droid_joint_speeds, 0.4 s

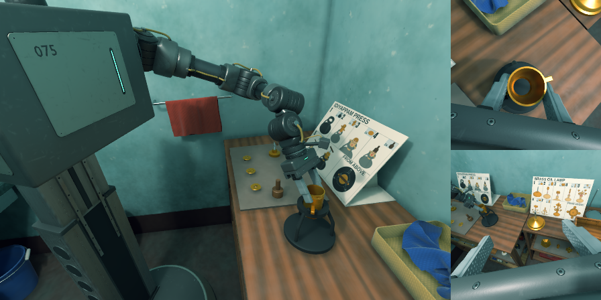R joints 37 100 -27 110 -34 33 -100, 489 -465 527, 62 63 -47, 74 -67 7, 110. L joints 61 37 -75 96 -53 -32 -83, 604 175 167, 45 -29 -85, -54 -84 0, 51. Torso joints 843. Base. Camera 533 -343 586, -30 83 -48, 95 30 -8

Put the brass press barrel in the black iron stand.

[-0.01, -0.01, 0.02, -0.01, -0.02, 0.00, -0.01, 0.00, -0.04, -0.01, -0.01, -0.04, 0.07, -0.01, -0.06, 0.63, 0.000, 0.000, 0.000, 0.000]
